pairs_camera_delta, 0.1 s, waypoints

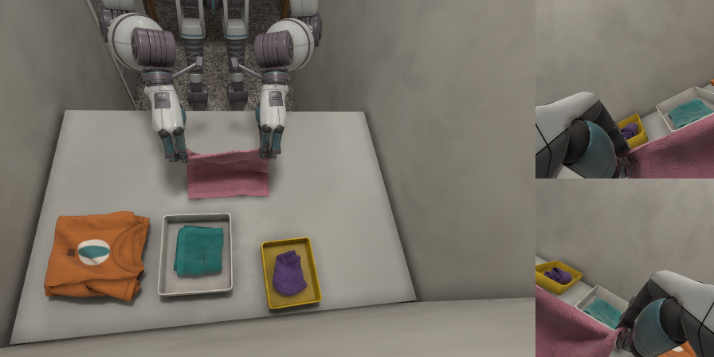R -222 -62 731, 1 72 69, 15 68 -71, 0, tips 21 53 153, 29 68 155, 6 58 153. L -9 -75 767, -14 74 66, -22 -67 71, 0, tips 17 -47 154, 27 -63 155, 6 -65 156. Base. Camera 822, 13 -41 -90

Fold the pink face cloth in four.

R: position x=-7 y=-12 z=+19 rotation rx=-0.6 ry=+0.2 rz=+0.1 grip=+1 thumb thumb_x=+4 thumb_y=+28 thumb_z=-12 index index_x=+0 index_y=-19 index_z=-9 middle middle_x=+0 middle_y=-7 middle_z=-4 | L: position x=-4 y=-12 z=+20 rotation rx=+0.2 ry=+0.1 rz=+0.0 thumb thumb_x=+7 thumb_y=-30 thumb_z=-12 index index_x=+2 index_y=+20 index_z=-9 middle middle_x=+1 middle_y=+12 middle_z=-6 | base forward=+0 left=+0 turn_left=+0.0
